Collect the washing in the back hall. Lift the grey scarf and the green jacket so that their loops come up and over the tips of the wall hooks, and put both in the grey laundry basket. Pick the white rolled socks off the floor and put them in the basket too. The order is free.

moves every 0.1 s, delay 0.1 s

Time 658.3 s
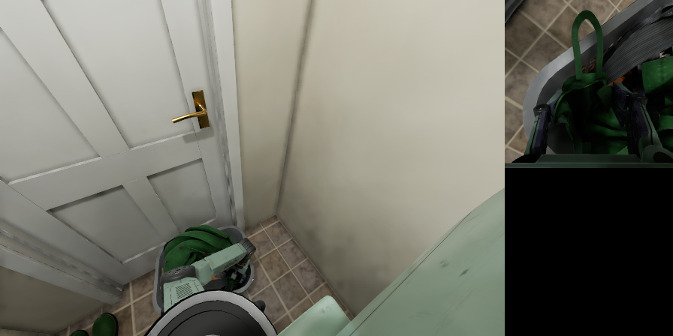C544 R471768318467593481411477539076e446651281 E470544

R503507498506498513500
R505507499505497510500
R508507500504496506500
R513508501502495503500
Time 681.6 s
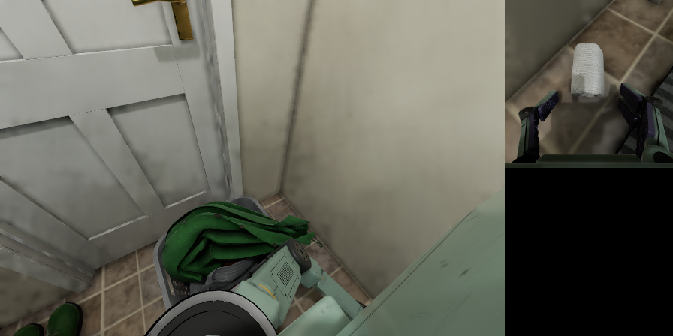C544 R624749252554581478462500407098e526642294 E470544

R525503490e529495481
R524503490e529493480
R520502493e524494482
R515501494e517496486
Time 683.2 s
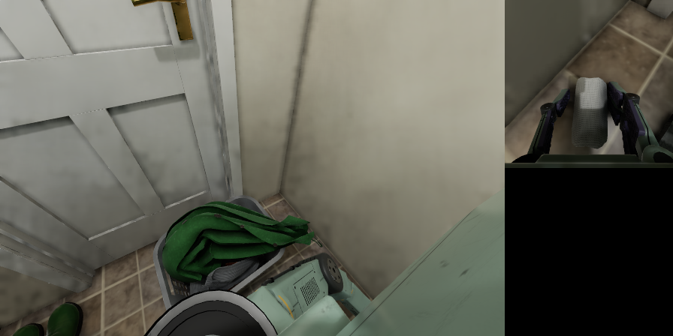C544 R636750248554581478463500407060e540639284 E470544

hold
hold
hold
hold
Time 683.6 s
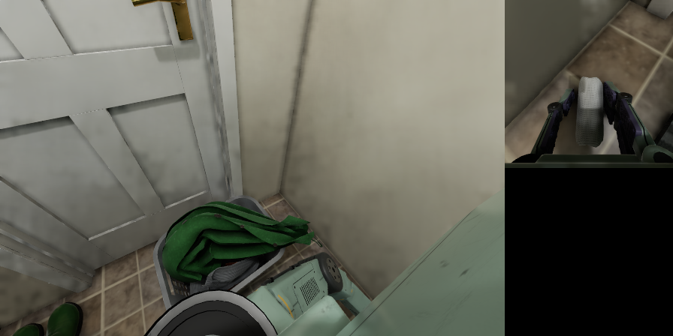C544 R636750248554581478462500407047e540639285 E470544

R494490501500496502500
R489476504501491504500
R487458508501486504500
R484449510501483505500e468500527
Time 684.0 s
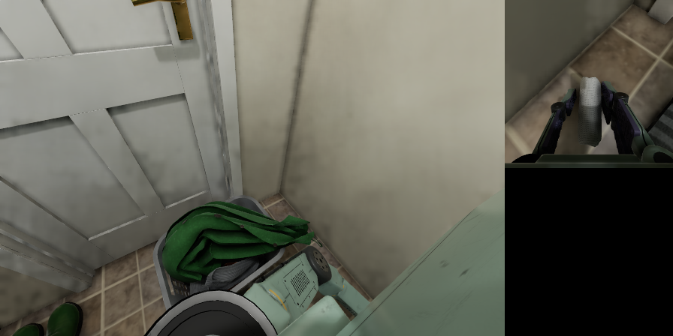C544 R632741249553584485473499404042e530641292 E470544

R482444511501481505500e473496525
R481444511501481506500
R480445512501481506500
R480445514501480506500
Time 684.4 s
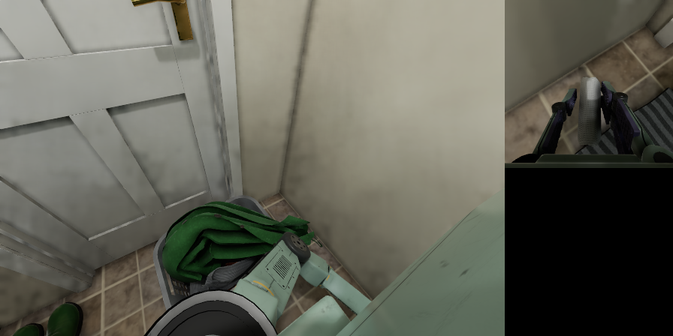C544 R624718254549587499499499400041e521640301 E470544

R480448515501480505500
R480448517501479504500e494491512
R481451519501479503500
R482454521501479503500
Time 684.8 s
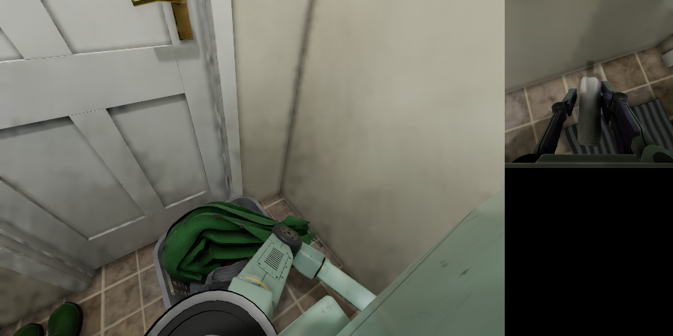C544 R616697260543590513527501404041e517637305 E470544

R482456522501479502500
R482457524501479502500e501486511
R482460525502479501500e507470520
R483461526502479500500e511455526
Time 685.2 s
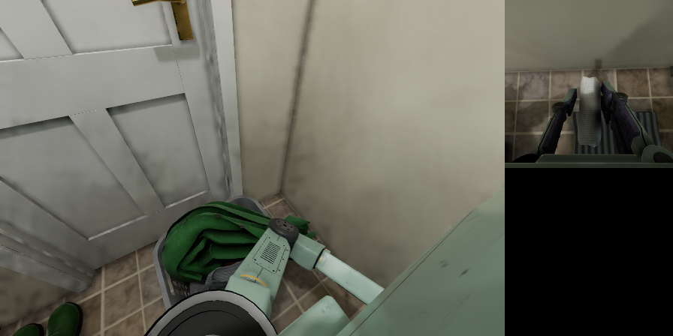C544 R609680270535590525554503416041e516631310 E470544

R483462526502479500500e512448526
R484463527502479500500e510445524
R484464528502479499500e506450520
R484466528502479499500e502452517
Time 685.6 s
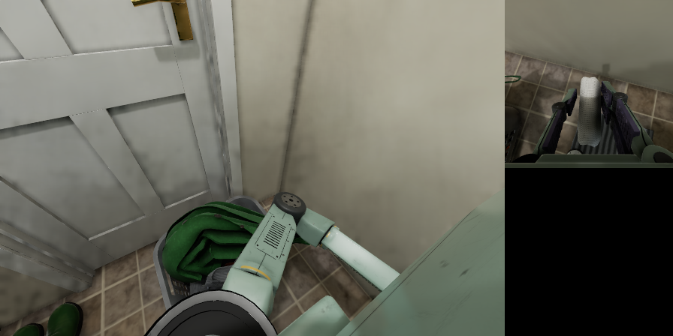C544 R602665280528589537575504434041e519611320 E470544

R483466529502479499500e500451515
R482467529502479499500e498449513
R481469529502479499500e497446510
R480469529503480499500e495440508
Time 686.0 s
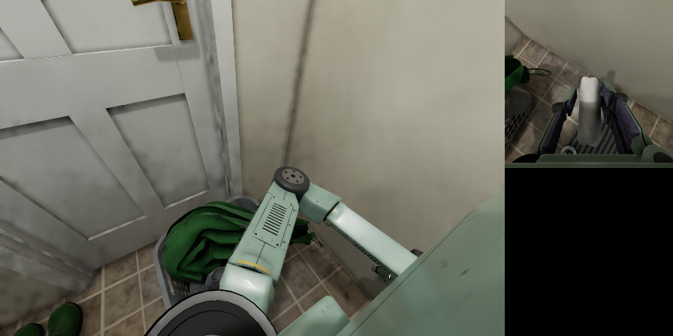C544 R595652292518587546591503459041e518590326 E470544

R477470529503480499500e489444506
R475472530503479499500e487450503
R473475530503479500500e485454501
R472476531503480500500e483457499
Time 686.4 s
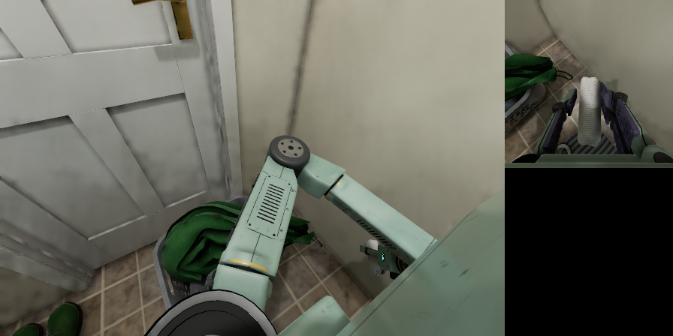C544 R585640304505585553599503487041e513569327 E470544

R468479532503480500500e477472501
R466479532504480501500e476482502
R463482532504480502500
R460483532504480502500
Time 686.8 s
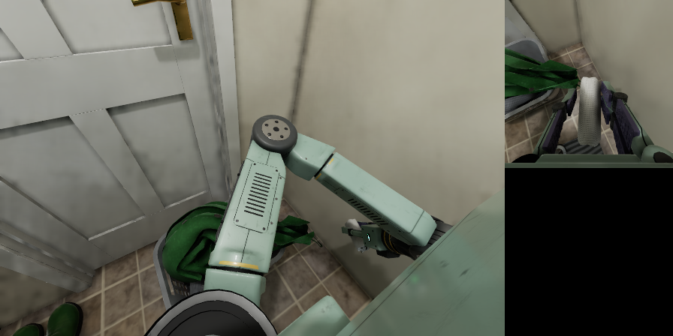C544 R571632317489582556599503515041e503559328 E470544

R456486534504479501500
R454489534505479502500
R452492534504480502500
R452494534504480502500
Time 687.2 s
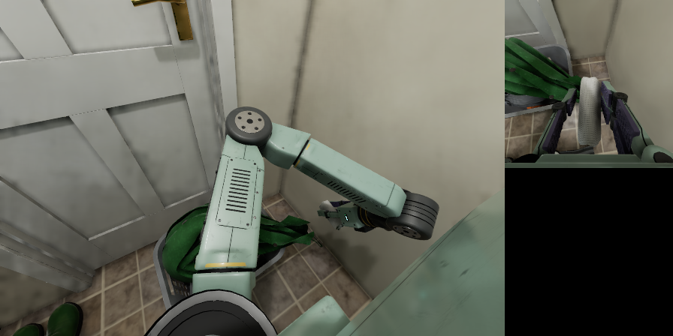C544 R552627331471578555590503543041e488556329 E470544

R451497535503480501500
R451499534502480500500
R452503534500481498500
R453506535500480497500
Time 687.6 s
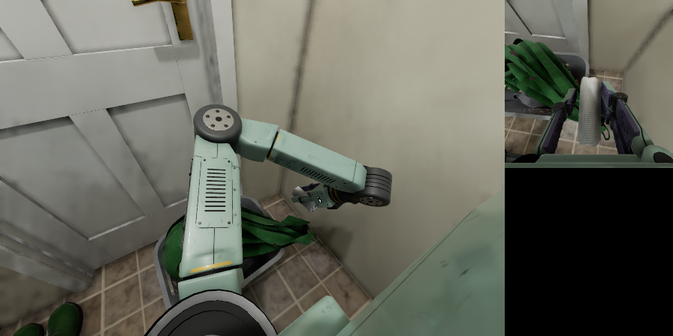C544 R532627346457578546574501567041e472555327 E470544

R454511534499480496500
R454515533498481495500
R456519533496482493500
R459521532496483491500
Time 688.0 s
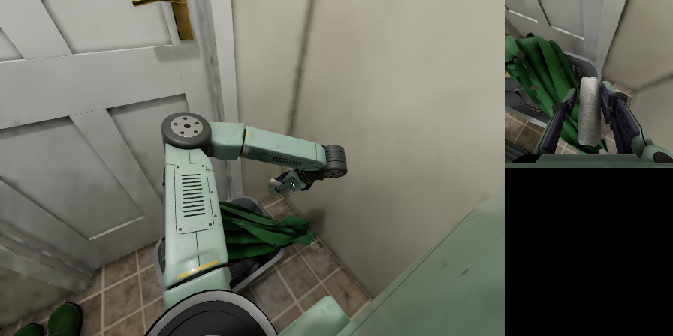C544 R513632359452582530553500585041e457559325 E470544

R459523532496483491500
R461522530496484491500
R467519525497486492500
R476513518498490494500
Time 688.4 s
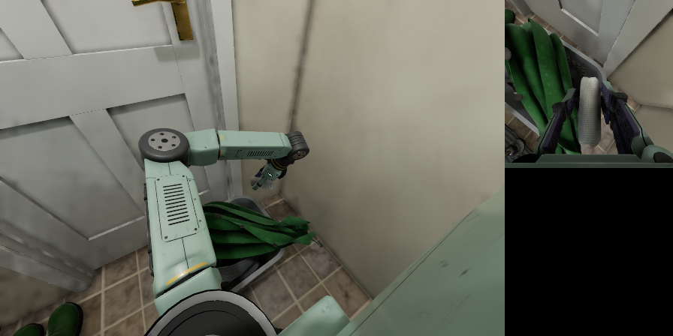C544 R498641372458589514532500595041e446567322 E470544

R488507510499495497500
hold
R500500500
hold
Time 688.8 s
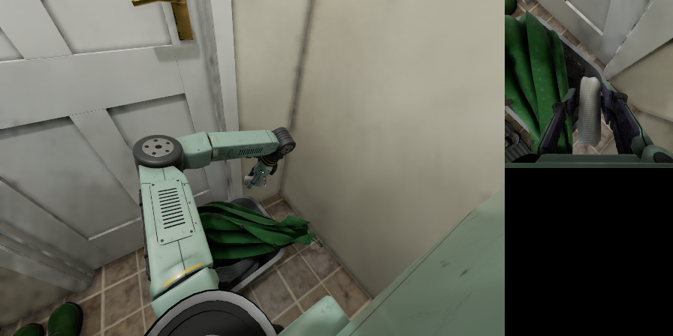C544 R494643374459591511527500596041e444568321 E470544

R500502500
R498511501499499499500
R494523501497499497500
R490536502496498495500
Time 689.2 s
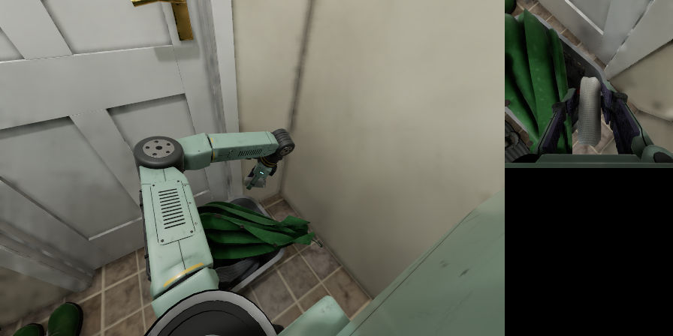C544 R493648375461591509527501596041e443571321 E470544

R488544502495498494500
R487549502495498493500
R487548503495498493500
R487546503495498494500
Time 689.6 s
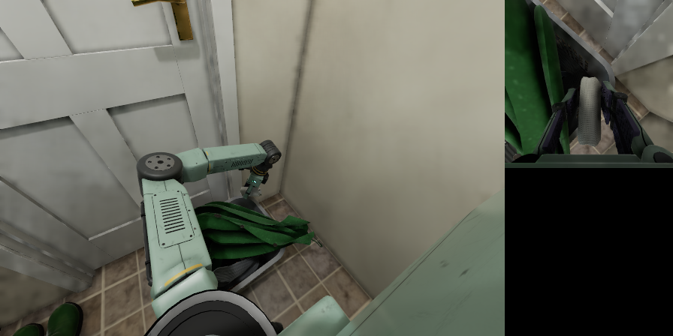C544 R488666375469595501524506597041e440583320 E470544

R488544502496498495500
R489541500497499496500
R491536499499500497500
R491533498499500498500
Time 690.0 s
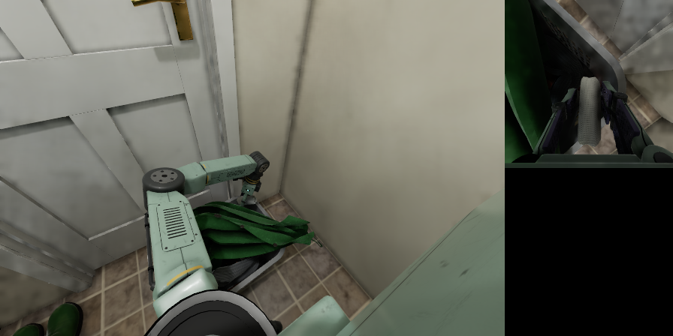C544 R484684376475597496523510597041e440593318 E470544

R492529499
R493527498
R493527498
R493527498
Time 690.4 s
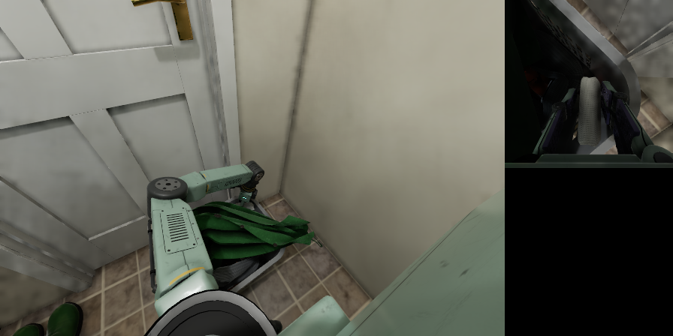C544 R481694375476597495523511597041e440598317 E470544

R492527498
R494527498
R493526498
R494522498
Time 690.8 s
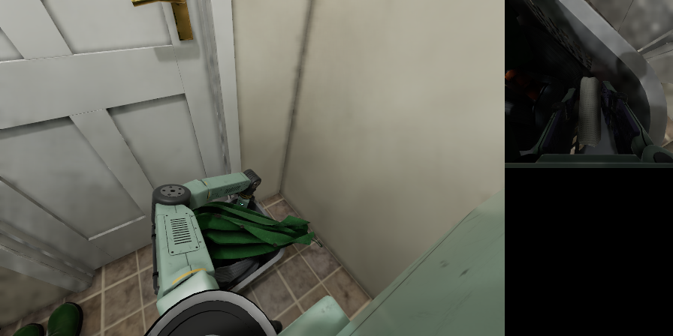C544 R478707374475597495523511597041e441605316 E470544

R496515498
R498508499
hold
hold
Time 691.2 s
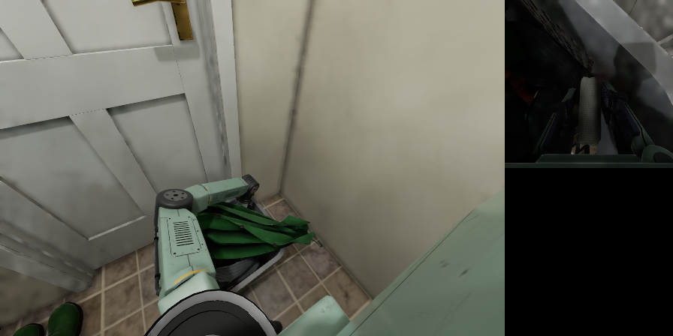C544 R476711374476597495523510597041e441607316 E470544

R500500500
R500501500
R498506498
R497510496500500500529
R497508497
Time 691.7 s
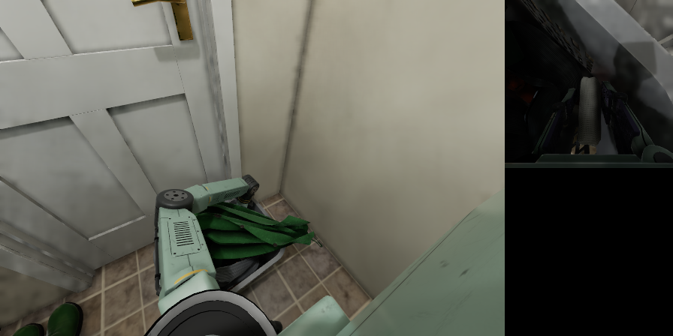C544 R476712374475597496523510597041e442608316 E470544

hold
hold
R500500500
hold
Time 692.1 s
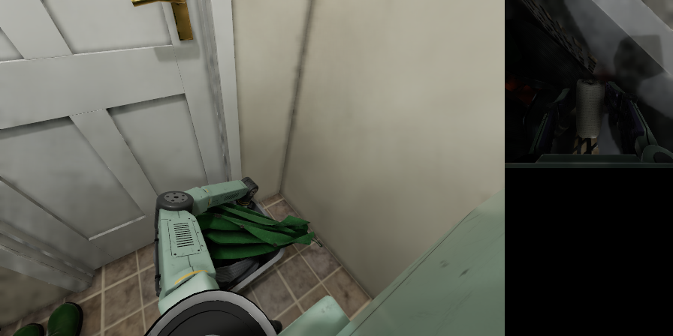C544 R475714373475597495522511597062e441609315 E470544

R500498501
R503489502500500500500
R506477503
R509465504
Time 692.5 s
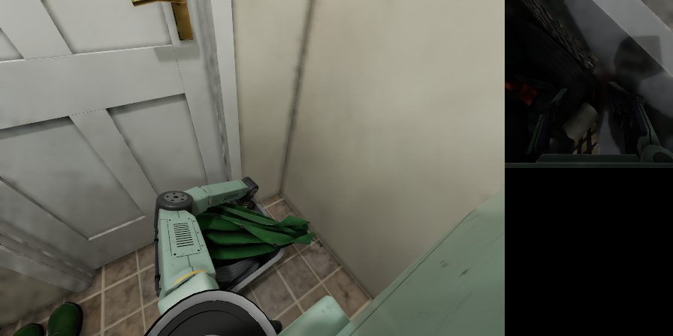C544 R476712373476597495522511597069e441607315 E470544

R510458504
R511455504
R512455504
R512456503
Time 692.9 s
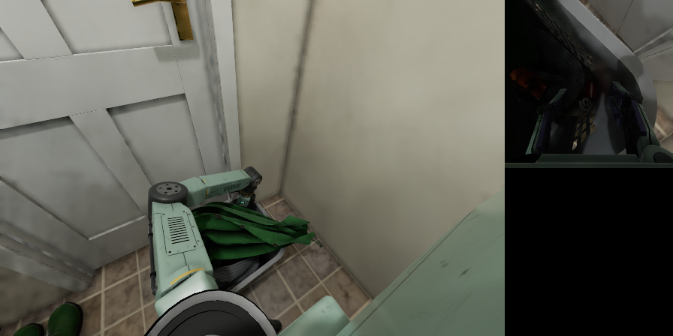C544 R480695374476597496522510597070e439597317 E470544

R512455503
R512454503
R512455503500501501507
R512456501502503503500
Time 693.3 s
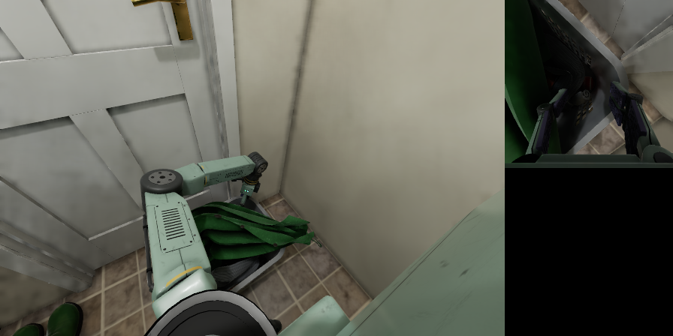C544 R485676376475597496523510597070e439587319 E470544

R513455500503504504516
R514453498504506506500
R515454496505508507519
R515454494506510508500
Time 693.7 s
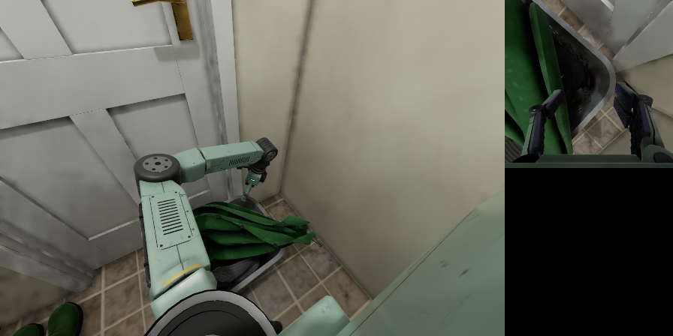C544 R491657375469595503529507596088e441575320 E470544

R516452493507511509523
R515452493508511510500e511469501
R515454493508511510515e513471501
R512463494506509509500
